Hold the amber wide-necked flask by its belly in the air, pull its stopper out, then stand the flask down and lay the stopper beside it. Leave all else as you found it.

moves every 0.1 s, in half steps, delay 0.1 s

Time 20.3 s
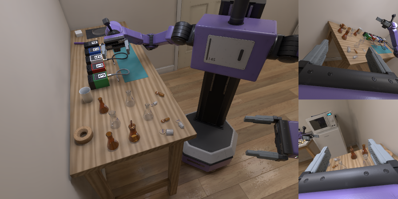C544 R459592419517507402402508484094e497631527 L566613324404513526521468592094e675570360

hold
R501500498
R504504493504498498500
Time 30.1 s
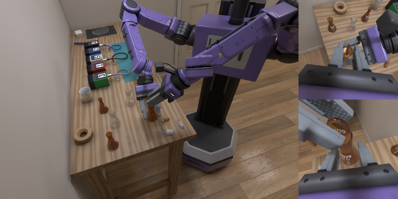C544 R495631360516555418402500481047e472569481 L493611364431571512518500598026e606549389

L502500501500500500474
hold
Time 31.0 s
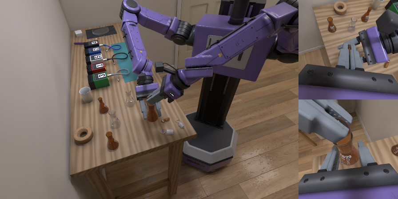C544 R495631360516555418402500481047e472569481 L494611364431571513518500598006e606549389

L500458500
L502452501
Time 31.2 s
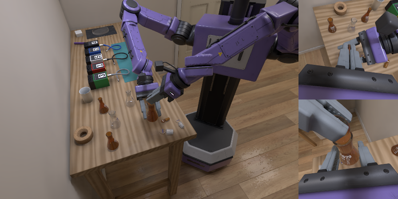C544 R495631360516555418402500481047e472569481 L493610364430571512518500598006e606548389

L500450500
L500456500
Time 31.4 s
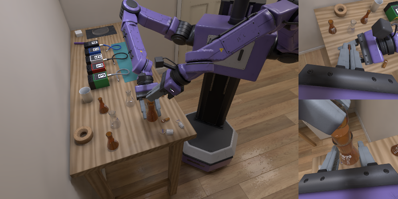C544 R495631360516555418402500481047e472569481 L493606364430571512518500598006e606547390

L500464500
L500478500
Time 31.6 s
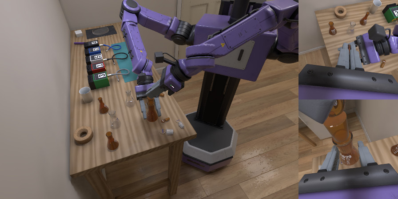C544 R495631360516555418402500481047e472569481 L493602364431571512518500598006e607547391

hold
hold
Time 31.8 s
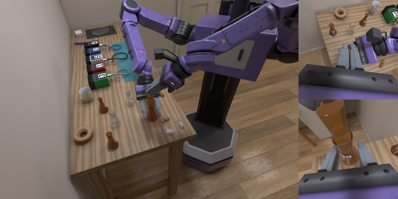C544 R495631360516555418402500481047e472569481 L493600364431571512518500598006e607546391

hold
hold
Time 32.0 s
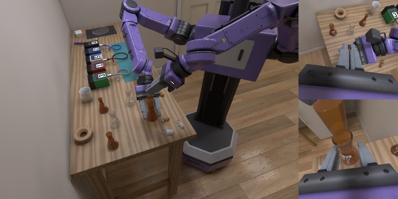C544 R495631360516555418402500481047e472569481 L493600364430571512518500598006e607546392

R493498496 L512496500492508502500
R486496492e499504497 L524494498482520503500
R478494487e498504496 L534494497466534506500
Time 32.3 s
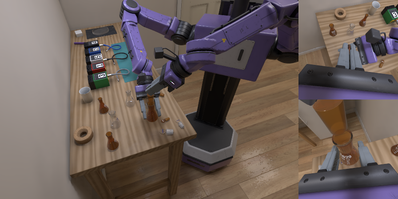C544 R495631360516555418402500481047e472569481 L494600364431571512518501598006e607546391

R473494482e495508492 L537498496455548506500e537488478
R467496481 L533500496445558507500
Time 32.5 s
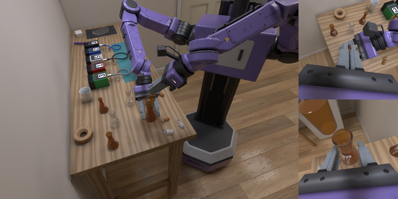C544 R494630359516555418402500481047e472569481 L496599363430571512526508596006e610545391

R462498478 L529504498439564508500
R457502475500502500500 L524508498437568509500
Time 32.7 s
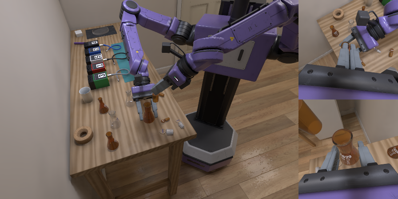C544 R491630357516555418402500481047e471570480 L499599363431571512539522589006e613544389

R454506472498504499500 L523510500437568509500
R452512471 L521512501437570509500
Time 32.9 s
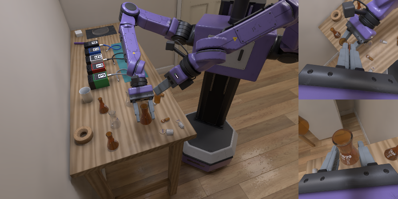C544 R488630355516555418402500481047e470572479 L501599363432572512553538576006e615544387

R452520471500504500500 L519516500437570509500
R455532473500504500500 L516520500437570509500
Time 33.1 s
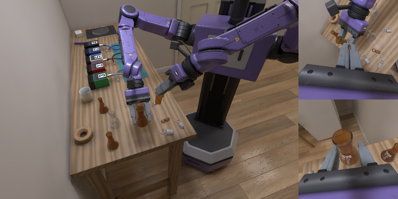C544 R484631353515554417402500482047e470575478 L503600363432572512565551556006e617544385

R462540478 L514522499438570510500
R472548484 L512522500438570510500
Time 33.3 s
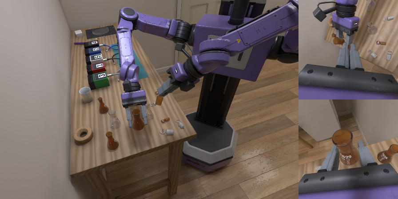C544 R481633351514555417401500483047e469577476 L504602363433573513572561533006e619544383

R481550489499502502500 L512524500438570510500
R490552494 L509526501437570512500
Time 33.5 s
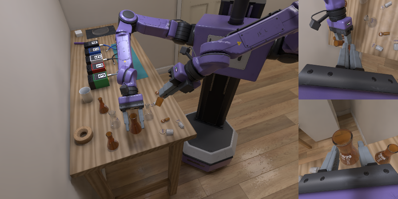C544 R478637349514555417401500484047e468579474 L505604363433573513575566508006e620546380

R495548497 L509530501438570510500
R498546499 L506530501438570510500
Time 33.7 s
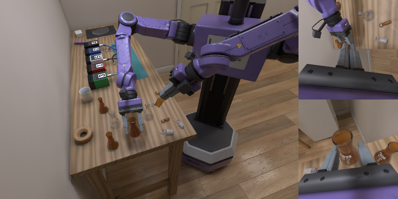C544 R477642348513554417401500484047e468581472 L506606363434574513570567476006e621548377

R500542500 L506534501438570510500
R500540500 L505538503438570510500
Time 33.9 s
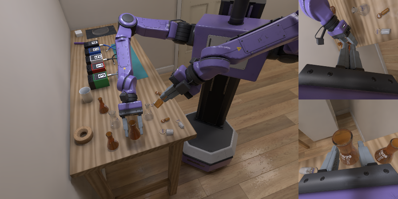C544 R477645348513554417401499484047e468582471 L506608363435574513564564458006e622549375

R500536500 L503542502440572511500
R500532500 L503546502440572511500e504538463
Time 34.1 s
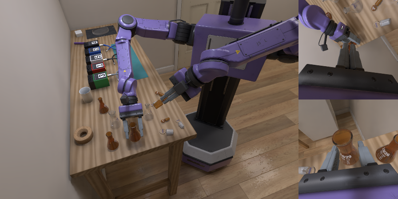C544 R477648348513554417401499484047e467583470 L506611363435575513552557436006e622550373

R500530500 L501550503440572511500e501542463
R500524500 L499556502440568511500e499542467
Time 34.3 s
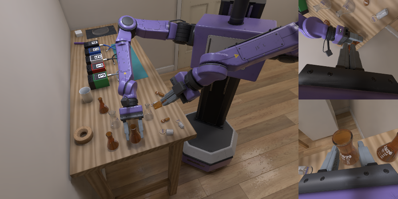C544 R477651348513554417401500484047e467584469 L507615363436575514536546419006e622553371

R501522503 L495558504444566511500e494542471
R499516502 L495560504450558510500e491540476
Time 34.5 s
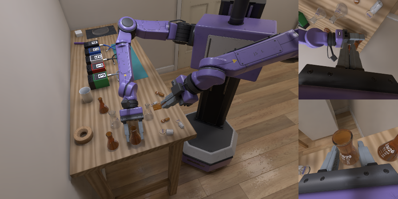C544 R477653348513554417401500484047e467585469 L507619363436576514518532407006e622557368

R499514502 L493558503458550508500
R500510500 L493556503466540506500
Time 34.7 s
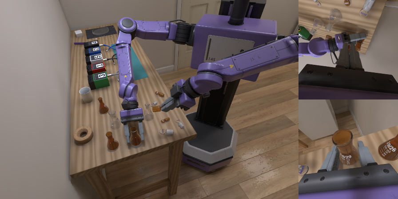C544 R477654348513554417401499484047e467586468 L506624364436576514501518402006e622560365

L493548503474532505500
L495532504
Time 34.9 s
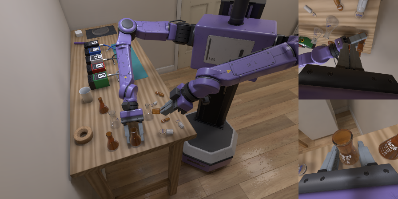C544 R476656348513554417401500484047e467587468 L506628364437576514488508401006e621563364

L499516502492510502500
hold
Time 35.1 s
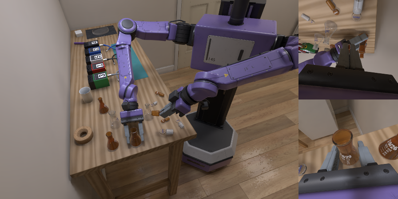C544 R476656348513554417401499485047e467587468 L505632364437576514481502402006e620565363

hold
L500500500
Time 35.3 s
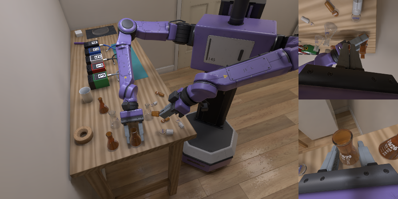C544 R476656348513554417401499484047e467587468 L505632364437576514479500402006e620565363

L500500500500500500500
R500500500500500500531
hold
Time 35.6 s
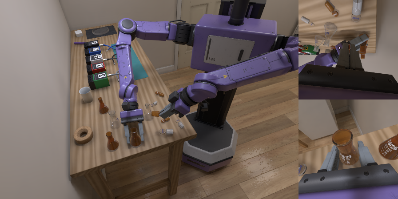C544 R476656348513554417401499484047e467587468 L505633364437576514479500402006e620565363

hold
hold
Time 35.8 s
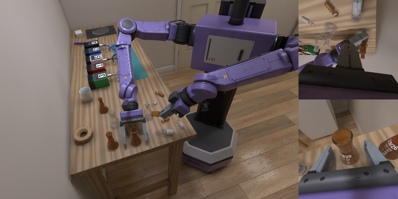C544 R476656348513554417401499484078e467587468 L505633364437577514479500402006e620565363

R500490507
R498472520
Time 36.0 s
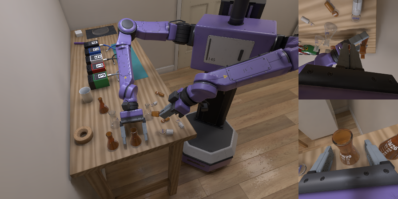C544 R476656348513554417401499484078e467587468 L505633364437577514479500402006e620565363

R495448539501500498500
R492424556504500500500e503472574
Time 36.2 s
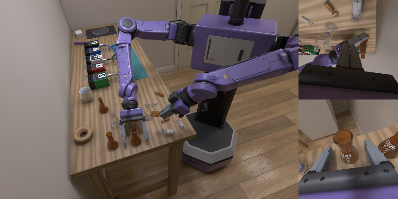C544 R476654350513554417401499484078e467586469 L505633364437576514479500402006e620565363

R491410569513500501509
R491404574527500505500
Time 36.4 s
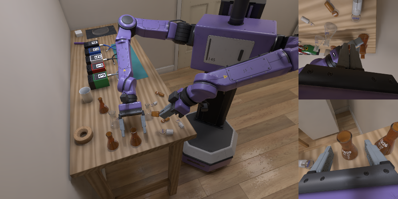C544 R475648354513555418401500485078e467585475 L505633364437576514479500402006e620566363

R493408575536500505505 L492508502
R491412569541500506500 L476522505
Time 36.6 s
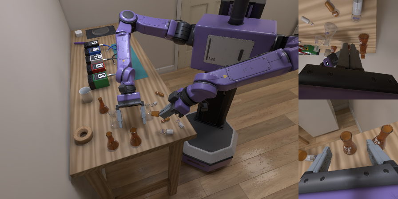C544 R474640360512561422401500485092e468581482 L505633364437577514479500402006e620565363

R493422563536500505500 L457542509
R492432553528500503500 L439562513
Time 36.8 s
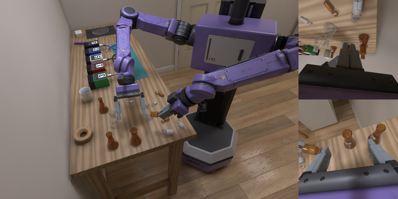C544 R474633366511569428401499485092e469579486 L503634365437577514479500402006e618566363

R494448541520500502500 L433574516
L433582516
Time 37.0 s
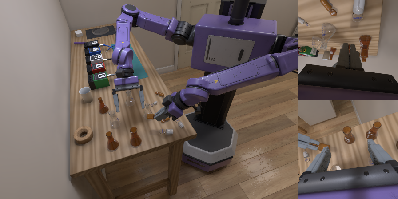C544 R473628370510574434401500485092e470576489 L498639366437577514479501402006e614569364

L443582513
L457576509
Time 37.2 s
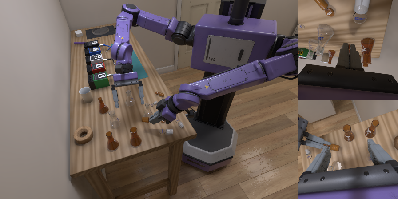C544 R473625372510576436401500485092e471576491 L493646367437577514479501402006e608575365

L471566506
L484550504
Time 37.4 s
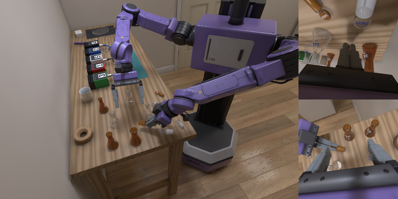C544 R473625372510576436401500485092e471575491 L489652367437577514479501402006e603580367

L493534503
L499520502
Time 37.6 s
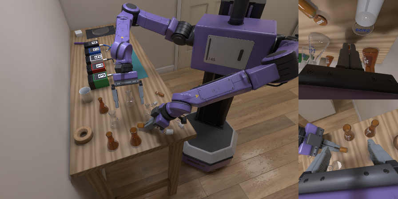C544 R473625372510576436401500485092e471575491 L488656368437577514479501402006e601583368

hold
hold
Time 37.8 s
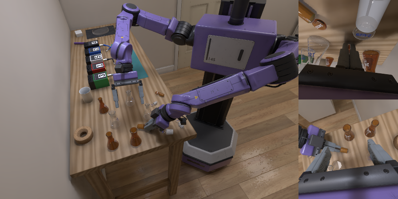C544 R473625372510576436401500485092e471575490 L488657368437576514479500402006e600584368

hold
hold
L500500500500500500520
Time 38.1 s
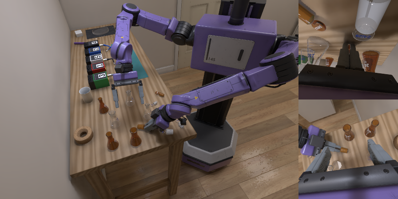C544 R473625372510577436401500485092e471575490 L488658368437576514479500402006e600585368

hold
hold
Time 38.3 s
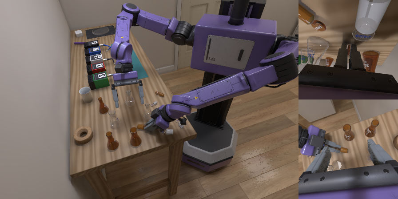C544 R473625372510577436401500485092e471575490 L488658368437576514479500402024e600585368

hold
L503488499
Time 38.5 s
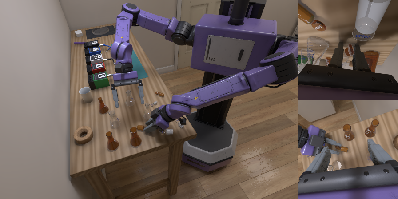C544 R473625372510576436401500485092e471575490 L488658368437576514479500402026e600585368

L510466499
L519438495
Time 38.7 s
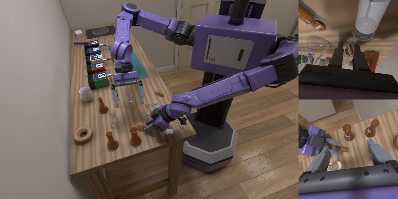C544 R473625372510577436401500485092e471575490 L488657368437576514479500402026e600585368

L532414493
L543398491500500500521e553432485
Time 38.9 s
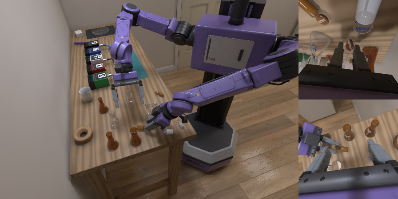C544 R473625372510576436401500485092e471575490 L490652368437576513479500402026e602582367

L553388489e565426485
L558388488500502500540e569432485
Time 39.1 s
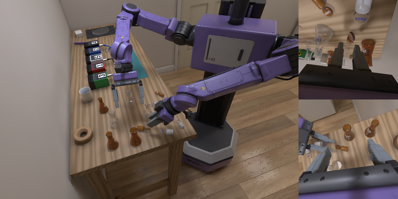C544 R473625372510576436401500485092e471575490 L493644367437576513480500402040e606576366

L557396490500502500534e567438489
L552410491500502500528e561450492
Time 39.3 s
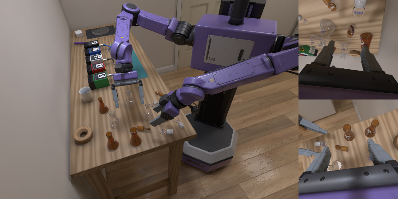C544 R473625372510576436401500485092e471575490 L498635366437576513479500402079e611570365

L545426492e551460496
L535446493e539472497
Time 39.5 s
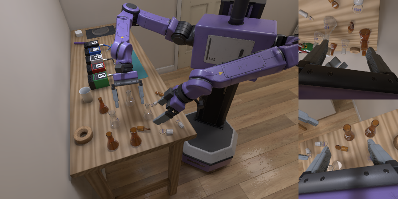C544 R473625372510576436401500485092e471575490 L502628365437576513479500402094e616566365

L521468496501500498500e522484499
hold
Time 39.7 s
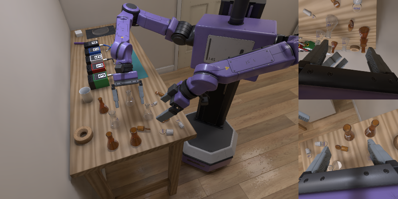C544 R473625372510576436401500485092e471575490 L504624364437576513479500402094e620563364

hold
hold
